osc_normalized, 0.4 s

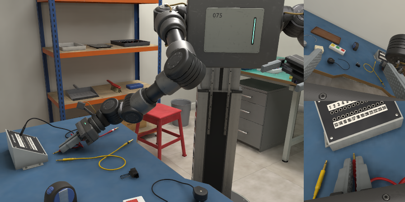R 437 -584 818, 41 -75 -51, -88 -48 0, 8. L 461 87 1087, 55 -83 -14, -78 -56 26, 110. Camera 1269 -205 1265, -95 -9 -31, -10 100 1

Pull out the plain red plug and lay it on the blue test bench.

[-0.003, 0.001, 0.000, -0.003, -0.003, -0.013, 0.39, 0.000, 0.000, 0.000, 0.000, 0.000, 0.000, -1.00]
